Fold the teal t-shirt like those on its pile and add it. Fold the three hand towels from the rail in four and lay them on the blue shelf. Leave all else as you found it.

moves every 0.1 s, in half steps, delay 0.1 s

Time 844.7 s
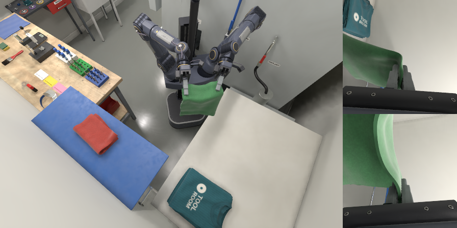C566 R519664351504526403504403475006e462651464 L556664356466523409504403475007e622653473

B501497495
B502492485
B504485473
B506478461
B508472449
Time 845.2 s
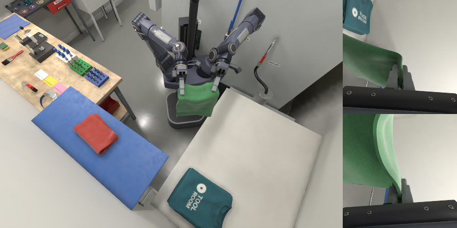C566 R511664351500526403503403474006e458651466 L549664355463523410503403474007e619653468

B509467439
B509462431
B510458426
B511456421
B511456419
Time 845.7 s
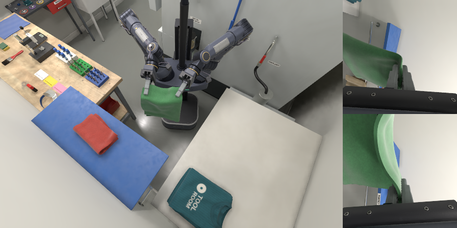C566 R464664354479526406497403474006e437651478 L501664350444523420497403474007e595653445

B511454415
B510455419
B510457423
L505498503 B510459426
B509464434
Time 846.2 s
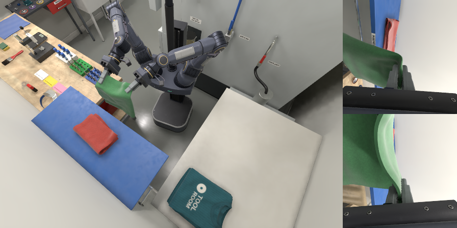C566 R406664374453526415490403476006e416651500 L440664359424523440490403476007e558653424

B508468442
B507474452
B506480463
B504487476
B502493488
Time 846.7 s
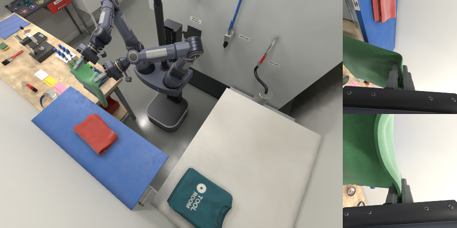C566 R371664396438526426486403479006e406651518 L402664375414523455485403479007e530653416

hold
hold
hold
hold
hold
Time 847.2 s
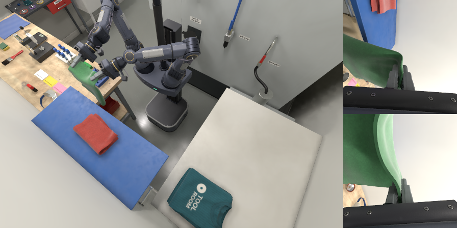C566 R368664399436525427485403479006e405651520 L399664377413523457485403479007e527653416

hold
hold
hold
hold
hold
